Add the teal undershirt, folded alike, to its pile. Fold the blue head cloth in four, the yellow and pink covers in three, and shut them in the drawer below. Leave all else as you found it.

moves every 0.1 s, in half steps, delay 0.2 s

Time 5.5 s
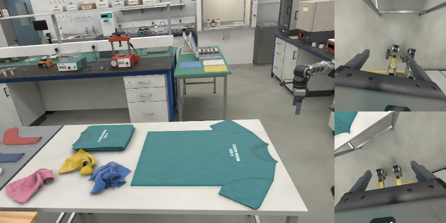C525 R668658554500600500533500594110e731615587 L676650461500600500533500594110e710601398

hold
B500500498
B500500491
B500500481
B500500472
R502500502 L500500502 B500500463
B500500455
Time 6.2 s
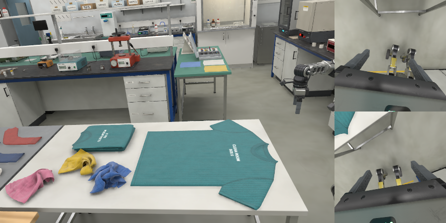C525 R670658557500600500535500594110e734615588 L676650464500600500535500594110e708601400

B500500447
B500500441
B500500434
B500500429
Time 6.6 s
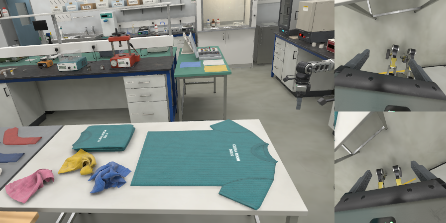C525 R680659570500600500547500588110e748615592 L673650477500600500547500588110e697600409

R502500502 L500500502 B500500425
B500500422
B500500419
B500500417
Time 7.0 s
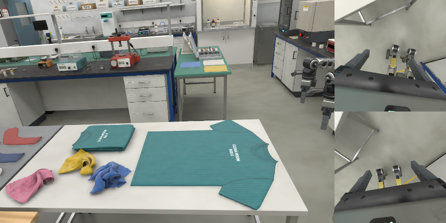C525 R699658587500600500565500576110e770615595 L673650498500600500565500576110e682600427

B500500417
B500500419
B500500421
B500500424
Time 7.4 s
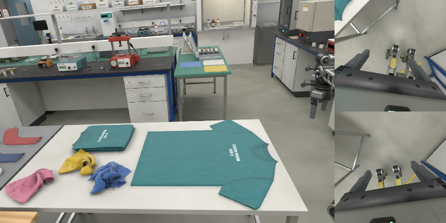C525 R729659604500600500583500556110e803615591 L680650526500600500583500556110e668600458

B500500428
B500500433
B500500439
R498500500 B500500446
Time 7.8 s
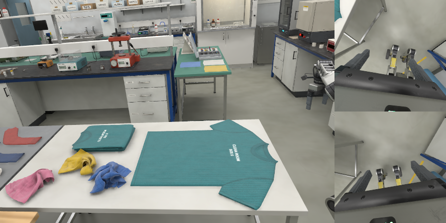C525 R753659611500600500592500538110e820615585 L689650543500600500592500538110e664600476

B500500454
L498500498 B500500462
B500500470
R498500500 B500500479
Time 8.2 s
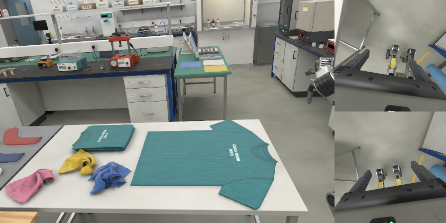C525 R775659612500600500598500521110e837615574 L700650558500600500598500521110e664600497

B500500488
R498500500 B501500496
B506500500
B513500501
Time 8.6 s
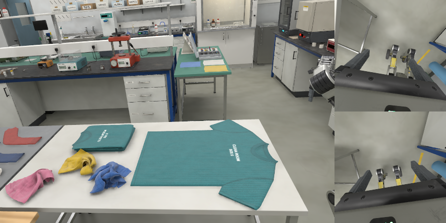C525 R782659612500600500599500515110e841615572 L704650561500600500599500515110e664601502

B520500500
B527500500
L500500500 B533500500
B540500500
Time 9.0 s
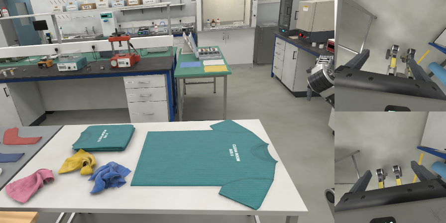C525 R781658617500600500599500516110e840615576 L703650566500600500599500516110e664601506

B545500500
B551500500
B556500500
B560500500
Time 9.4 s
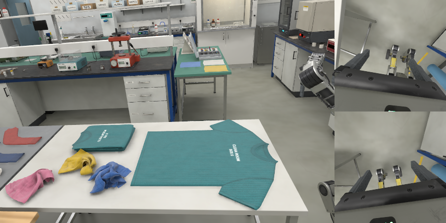C525 R779658633500600500599500516110e837615593 L701650582500600500599500516110e661601522

B564500500
B567500500
B570500500
B571500500
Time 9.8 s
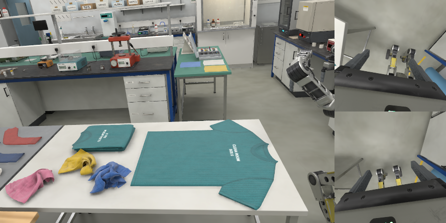C525 R775658658500600500599500516110e833615618 L697650607500600500599500516110e657601547

B572500500
B573500500
B573500500
B572500500
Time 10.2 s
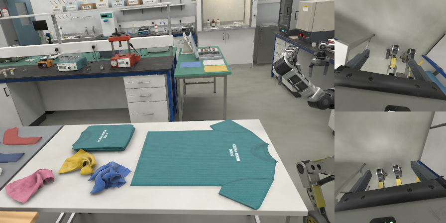C525 R769658692500600500599500516110e827615656 L691650642500600500599500516110e651601586

B571500500
B568500500
B565500500
B561500500
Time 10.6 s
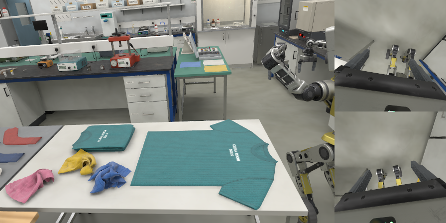C525 R764659723500600500599500516110e822615686 L687650672500600500599500516110e646601616

B558500500
B553500500
B548500500
B542500500
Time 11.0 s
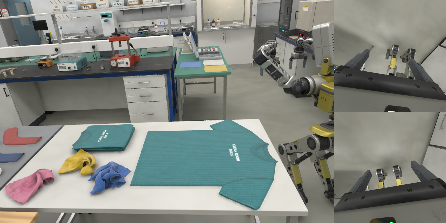C525 R760659749500600500599500516110e819615711 L682650698500600500599500516110e642601641

B535500500
B529500499
B523500499
B516500500
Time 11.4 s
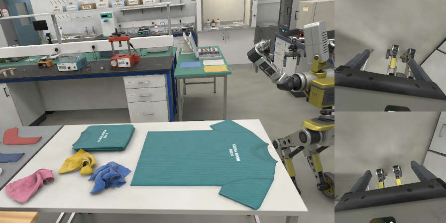C525 R758659765500600500599500516110e817615724 L680650714500600500599500516110e640601654

B508500501
B503500502
B504500506
B508500514
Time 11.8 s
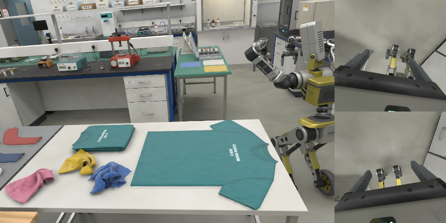C525 R757659772500600500599500516110e815615731 L679650721500600500599500515110e639601661

B514500522
R498500502 L498500500 B519500530
B524501538
B528501545
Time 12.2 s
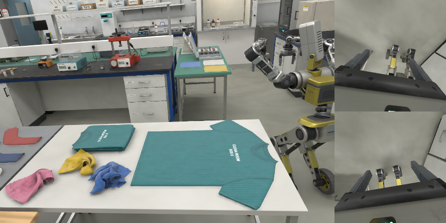C525 R752658775500600500598500519110e812615737 L676650721500600500598500519110e638601660

B532501551
B535502558
R498500500 B539503564
B542503568
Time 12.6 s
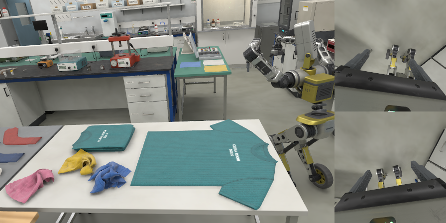C525 R732658786500600500595500532110e797615756 L664650723500600500595500532110e635601657

L498500500 B544503572
B546503576
B548503580
B550504582
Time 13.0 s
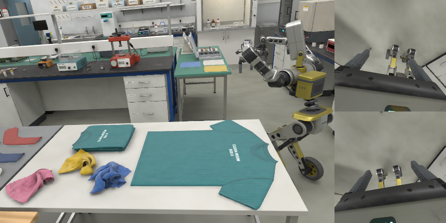C525 R700658797500600500586500550110e769615780 L646650721500600500586500550110e631601651

B551504583
B551504584
B551504584
B550504583
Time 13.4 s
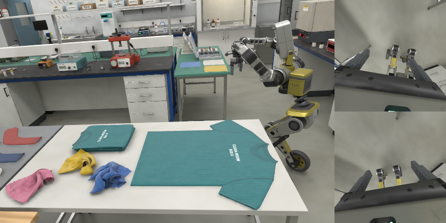C525 R654658801500600500569500572110e720615806 L623650714500600500569500572110e628601641

B549504581
B548503579
B546503576
B544503572
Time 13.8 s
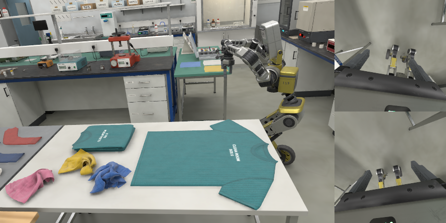C525 R613658794500600500550500587110e676615815 L605650701500600500550500587110e627601632

B541503567
B538502562
B534502557
B531501550
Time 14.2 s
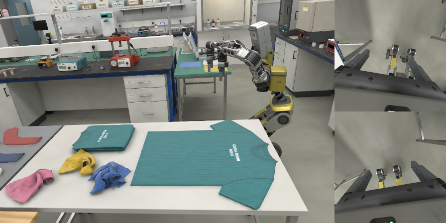C525 R584658782500600500532500595110e647615815 L593650689500600500532500595110e628601626

B527501543
B522501536
R502500500 B517501529
R502500500 L502500500 B513500521
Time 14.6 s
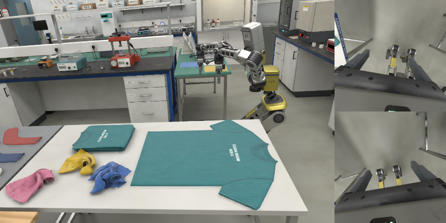C525 R560658767500600500516500599110e615615809 L585650677500600500516500599110e630601620

L500500502 B508500513
R501500504
hold
hold
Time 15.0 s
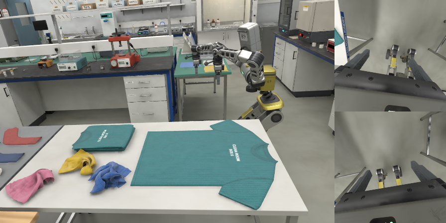C525 R553659761500600500510500599110e607615808 L582650673500600500510500599110e630601619

R498500500 L500500502
hold
hold
hold
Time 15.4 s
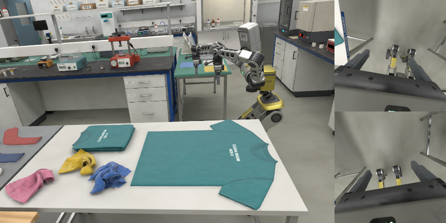C525 R554658761500600500511500599110e608615808 L582650673500600500511500599110e630601619

B503500500
B511500500
B524500500
B536500500
B547500500
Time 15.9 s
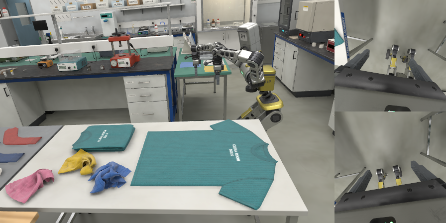C525 R552658762500600500511500599110e606615808 L581650673500600500511500599110e628600620

B555500500
B561500500
B564500500
B565500500
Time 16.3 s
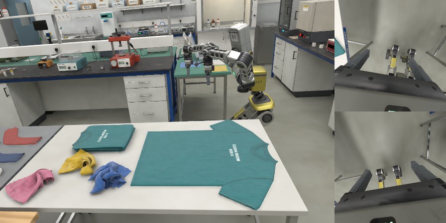C525 R533658764500600500511500599110e587615810 L562650675500600500511500599110e610600621

B563500500
B558500500
B551500500
B542500500
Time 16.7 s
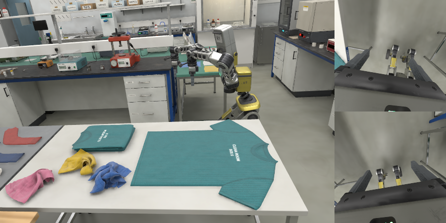C525 R505659767500600500511500599110e560615813 L534650678500600500511500599110e582601624

B531500500
B519500500
hold
B501500504
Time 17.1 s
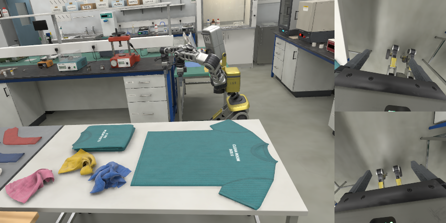C525 R486659769500600500511500599110e541615815 L515650680500600500511500599110e563600627

B502500510
B506500517
B508500524
B510500531
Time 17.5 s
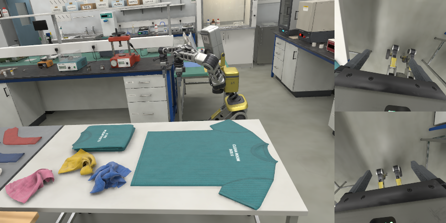C525 R484658767500600500509500600110e536615813 L514650679500600500509500600110e563600626

R500500498 B512500538
R498500498 L500500498 B515501544
B516501549
B518501555
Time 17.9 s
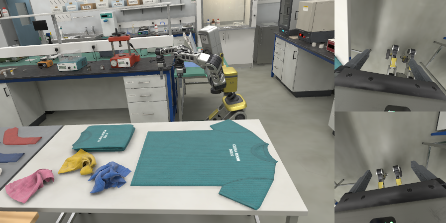C525 R477658757500600500500500600110e526615808 L515650672500600500500500600110e568600623

B519501560
B521501565
B522501569
R500500498 B523502573
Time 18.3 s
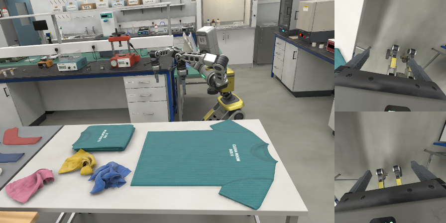C525 R466658736500600500484500599110e507615795 L518650659500600500484500599110e578601619

B524502576
B525502579
B526502582
B526502584
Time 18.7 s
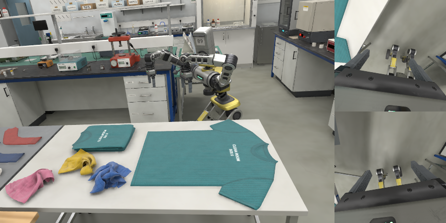C525 R458658706500600500463500593110e485615772 L525650642500600500463500593110e592601616

B527502585
L502500500 B527502585
B527502585
B527502584
